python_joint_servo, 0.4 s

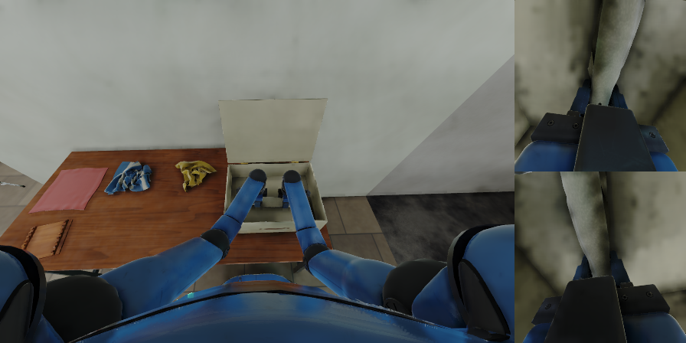R joints -6 12 83 0 -96 -79, 509 -167 28, -1 0 -100, 100 -8 -1, 36. L joints -28 25 65 0 -90 -66, 522 -22 27, 0 0 -100, -100 8 0, 36. Torso joints 740. Base. Camera 104 -3 858, 60 -2 -80, -4 -100 0
right.servo_j([-0.113, 0.213, 1.454, -0.001, -1.673, -1.376])
right.gripper.move(0.036)
left.servo_j([-0.495, 0.434, 1.126, -0.002, -1.564, -1.158])
left.gripper.move(0.036)
torso.move(0.740)
base.move(0.000, 0.000, 0.000)

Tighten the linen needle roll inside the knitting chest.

right.servo_j([-0.109, 0.246, 1.408, -0.002, -1.651, -1.396])
left.servo_j([-0.485, 0.467, 1.074, -0.002, -1.546, -1.152])
